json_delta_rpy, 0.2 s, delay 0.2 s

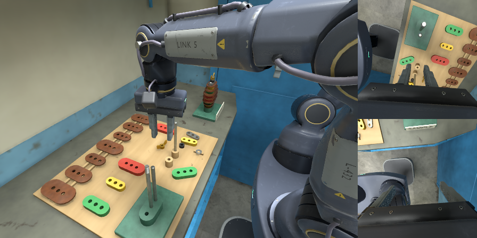R 199 -320 288, 0 0 -100, 0 -100 0, 110. L 444 173 230, 0 0 -100, 98 21 0, 31. Base. Camera 250 502 534, 34 -76 -56, -91 -42 2

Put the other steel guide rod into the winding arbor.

{"left": {"position": {"x": 7.8, "y": -38.6, "z": -7.8}, "rotation": {"roll": -0.1, "pitch": -0.1, "yaw": -2.9}}}
